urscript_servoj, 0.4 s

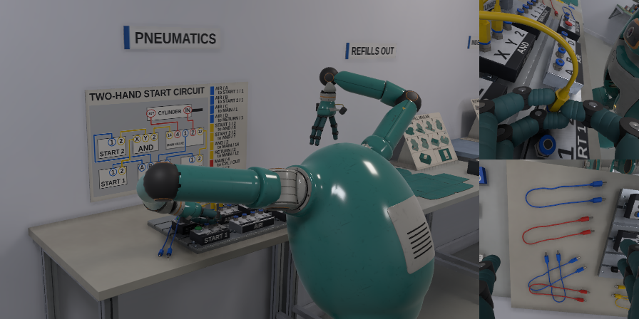R joints 67 128 -12 115 133 -102 -58, 320 -376 1109, 0 0 -100, 0 100 0, 126, tips 0 -75 146, 12 74 147, -12 74 147. L joints 96 99 -90 119 -15 57 -173, 359 177 917, -23 -87 -44, -94 8 34, 0, tips 0 10 130, 12 -12 131, -12 3 128. Torso joints 392. Base. Camera -709 1297 1489, 64 -73 -24, -75 -66 2
servoj([1.1625, 2.2317, -0.2167, 2.0118, 2.3204, -1.7869, -1.0136]) # right
rq_move(0) # right
set_thumb([0.000, -0.075, 0.146]) # right
set_index([0.012, 0.074, 0.147]) # right
set_middle([-0.012, 0.074, 0.147]) # right
servoj([1.6754, 1.7333, -1.5727, 2.0735, -0.2585, 0.9919, -3.0113]) # left
rq_move(255) # left
set_thumb([0.000, 0.010, 0.130]) # left
set_index([0.012, -0.012, 0.131]) # left
set_middle([-0.012, 0.003, 0.128]) # left
set_torso([0.392])
set_base([0.000, 0.000, 0.0000])

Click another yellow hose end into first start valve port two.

servoj([1.1509, 2.2279, -0.2033, 2.0076, 2.3190, -1.7893, -1.0108]) # right
servoj([1.6128, 1.7155, -1.5259, 2.0628, -0.2776, 0.9853, -3.0083]) # left
set_thumb([0.000, -0.010, 0.114]) # left
set_index([0.012, 0.009, 0.120]) # left
set_middle([-0.012, 0.010, 0.121]) # left
